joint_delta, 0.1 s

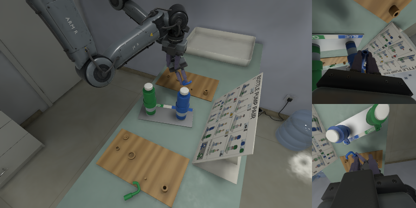R joints 10 4 -72 106 45 -110 116, 240 70 285, -6 2 -100, -100 -5 5, 28. L joints -37 -1 2 101 -27 -22 -53, 286 131 145, 59 -41 -70, 80 42 43, 17. Torso joints 719. Base. Camera 473 -507 724, -33 56 -76, 89 46 -4

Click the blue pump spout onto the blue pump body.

R544460500460549471641500 L480481539444402748602483
